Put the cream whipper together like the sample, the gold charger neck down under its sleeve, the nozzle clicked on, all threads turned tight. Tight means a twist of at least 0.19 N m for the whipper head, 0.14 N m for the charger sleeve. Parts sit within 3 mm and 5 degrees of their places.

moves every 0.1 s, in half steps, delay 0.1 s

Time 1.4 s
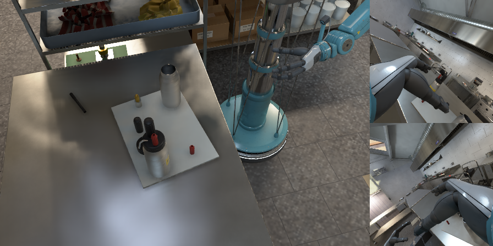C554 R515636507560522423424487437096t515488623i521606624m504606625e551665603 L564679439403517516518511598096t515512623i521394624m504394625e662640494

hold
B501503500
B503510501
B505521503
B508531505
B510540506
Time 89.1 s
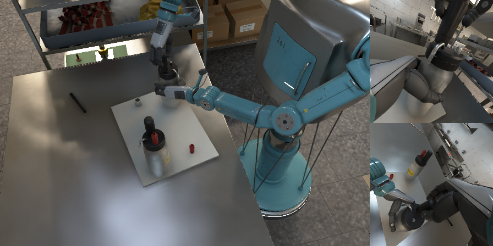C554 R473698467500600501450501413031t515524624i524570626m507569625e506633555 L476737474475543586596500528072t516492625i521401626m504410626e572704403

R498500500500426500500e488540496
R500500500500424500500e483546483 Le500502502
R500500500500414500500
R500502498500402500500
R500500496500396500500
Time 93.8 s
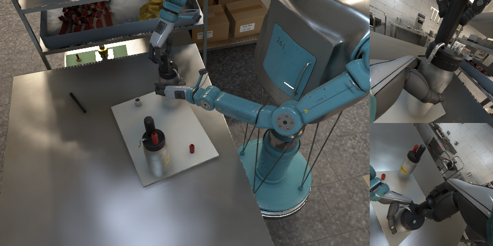C554 R473698468500600501427500431021t515528624i525564625m506563625e506638555 L476737474475543586596500528072t516492625i521401626m504410626e573704403

R500500500500608500500
R500500500500610502500
R500500500500612502500e460492394
R500500498502612502500
R502500498502612500500e476478393 Le500500502
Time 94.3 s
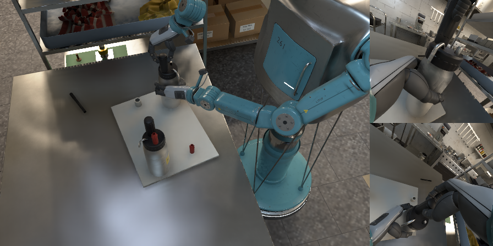C554 R473698468500600499402500522021t516528624i525564625m506563625e495636535 L476737474475543586596500528072t516492625i521401626m504410626e572704403

R502500498502610500500e490454398
R500500500502596502500e501450416 Le498498498
R500500500502572502500e504466440
R500498500500544500500
Rt502519494m500492497
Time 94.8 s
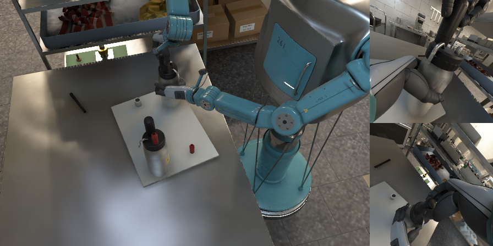C554 R474699468499600500457499590021t516528624i525564625m506563625e493627512 L476737474475543587596500528072t516492625i521401626m504410626e572704402

Rt501514497i498491498m500495498
hold
Rt501514496
hold
Rt501510498i499494499m500497499
Rt500502500i500499500m500499500
R500498500t500499500i500501500m500501500
Rt500499500i500501500m500501500
Rt500498500i500502500m500502500
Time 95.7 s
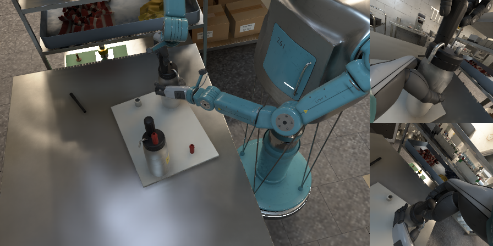C554 R473698468499600500464500593025t516526625i525566626m507564626e493627511 L476737474475543586596500528072t516492625i521401626m504410626e572704402

Rt500498500i500502500m500503500
R498500500500496500500t500496500i500504500m500504500
R498502500500482500500t500498500m500504500 Lm499514498
R500502500500460500500
R500502502500430500500t500501500i499500500e507484538
R498502502500408500500
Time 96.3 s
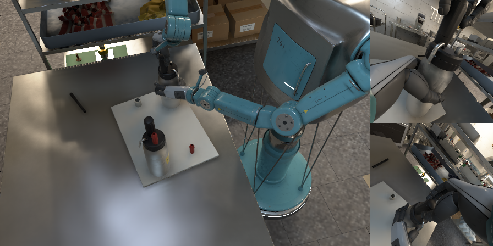C554 R473698468500600500450500587032t515522625i525570626m507569626e493627513 L476737474475543586596500528072t516492625i521401626m504411626e572704402

R498500500500400500500
R498500500500398500500e519494585
R500500500500396500500
R500500500502396500500e528534607
R498500502502398500500
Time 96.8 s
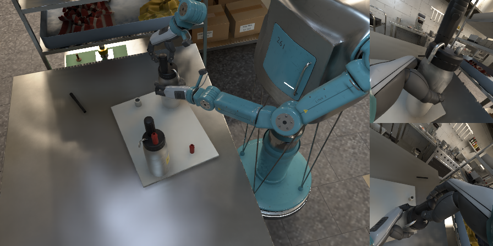C554 R473698468500600500401500513032t516523625i524570626m507570626e497625533 L476737474475543587596500528072t516492625i521401626m504411626e572704402

R498502502500400500500
R498500500500404498500e537536575
R498500500500408498500
R498502500500416498500
R496500500500422500500
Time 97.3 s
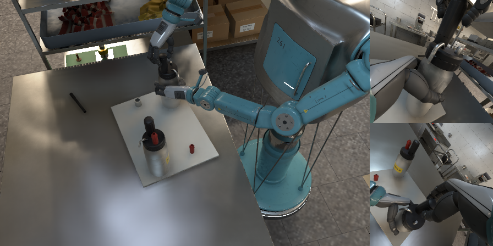C554 R473699468500600501429501429032t516523625i524570626m507570626e506635554 L476737474475543586596500528072t516492625i521401626m504411626e572704402

R496500500500426500500
R498500498500426500500e490524494
R500500498500422500500
R500502500500416500500e475532469 Le500500500
R500500498500406500500
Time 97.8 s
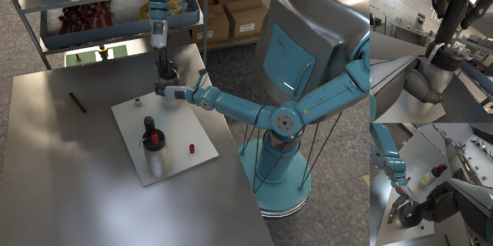C554 R473699468499600501492501400032t516523625i524570626m507570626e505639554 L476737474475543586596500528072t516492625i521401626m504411626e572705402

R502502498500400500500
R500500498500396500500
R500500498500396500500e461502411
R500500498502396500500
R502500500502396500500e475494407
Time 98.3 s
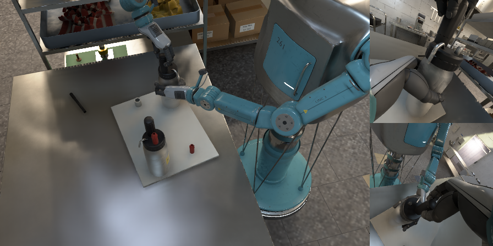C554 R473698467499600500574500433032t516523625i524570626m507570626e495643536 L476737474475543586596500528072t516492625i521401626m504411626e572704402

R502502502502396500500
R498500502502396502500e489490418
R498502502502396502500
R498500500504408502500e500484444
R500500500504434502500e501478462
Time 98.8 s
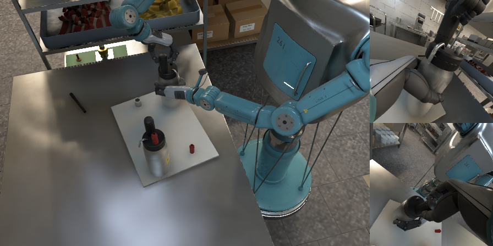C554 R474698467500600499597500523032t516523625i524570626m507570626e490642514 L476737474475543586596500528072t516492625i521401626m504411626e572704402

R498500502502462502500
R498502502500484502500
hold
hold
R500498500500500500500t500503500i500496500m500497500
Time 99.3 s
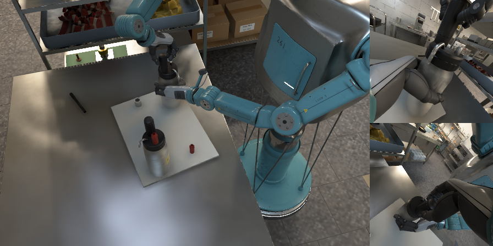C554 R473699467499600500584500554032t516523625i524570626m507570626e491640508 L476737474475543586596500528072t516492625i521401626m504411626e572703402

Rt500506500i500493500m500494500
hold
Rt499501500i500493500m500494500
Ri500498499m500494499
Rt500507499i500496499m499497499
R498502500t501519495i499492497m499494497
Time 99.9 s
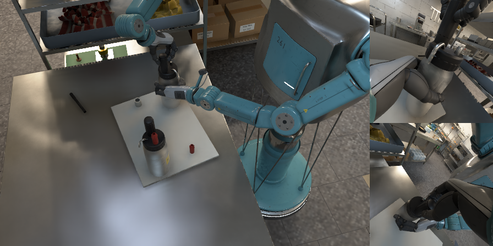C554 R474698467499600500584500554024t515524625i524563626m507562626e491639509 L476737474475543586596500528072t516492625i521401626m504411626e572703402

Rt502525492i498489496m499492496
R500502500500502500500i498489496
R500502500500514500500i498488496m500490496e500496504
R500502500500532498500t502522493
R500502500500562498500t502524493i498487496
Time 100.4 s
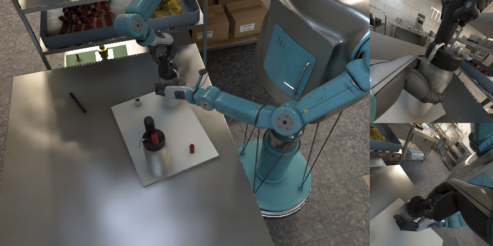C554 R473698467499600500588500548020t515528624i524563625m506563625e491639509 L476737474474543586596500528072t516492625i521401626m504411626e572704402

R498504500498588500500e502506552
R498502502498602500500t504527491i497486496m499489495
R498502500500606500500t505529489i497485495m499487494
R498504500500608500500t506530489m499486494e517498591
R498502500500608500500
